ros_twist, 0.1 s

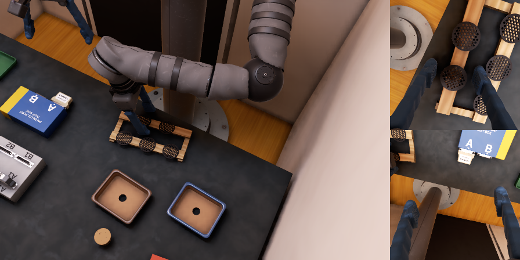R 399 -175 246, 0 0 -100, 26 -96 0, 124. L 428 42 29, -5 26 -97, 98 17 0, 60. Camera 885 284 898, -47 -10 -87, -32 94 6

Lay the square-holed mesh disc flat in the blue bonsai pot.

right_twist: {linear: {x: 0.000, y: 0.000, z: 0.000}, angular: {x: 0.00, y: 0.00, z: 0.00}}
right_gripper: {position: 0.124}
left_twist: {linear: {x: 0.003, y: 0.000, z: 0.002}, angular: {x: 0.00, y: 0.02, z: -0.08}}
left_gripper: {position: 0.060}
